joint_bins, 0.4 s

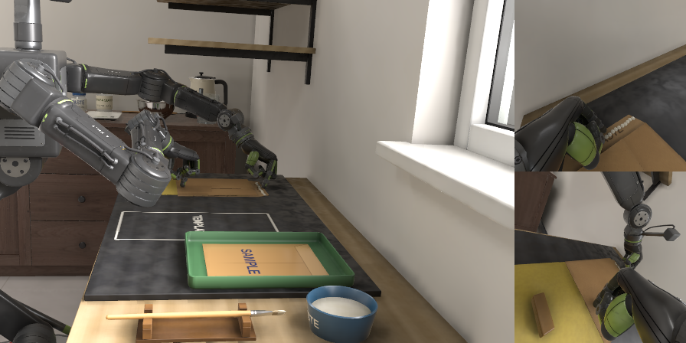R joints 55 29 -75 127 22 -80 58, 410 13 31, 17 9 -98, 85 49 19, 0, tips 21 44 80, 18 44 123, 6 43 74, -10 40 66, -22 39 60. L joints 87 22 -105 65 94 -31 38, 640 20 25, -10 -41 -91, -97 24 0, 0, tips 21 -44 80, 17 -50 125, 6 -44 74, -10 -40 66, -22 -39 60. Torso joints 318. Base. Camera 216 -1454 413, 26 94 -22, 97 -25 6

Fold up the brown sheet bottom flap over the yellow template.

128 128 128 129 128 128 128 0 128 128 128 128 127 127 128 128 128 128 128 128 128 128 128 129 129 126 132 125 129 133 0 128 128 128 128 130 127 128 128 128 128 128 128 128 128 128 128 128 128 128
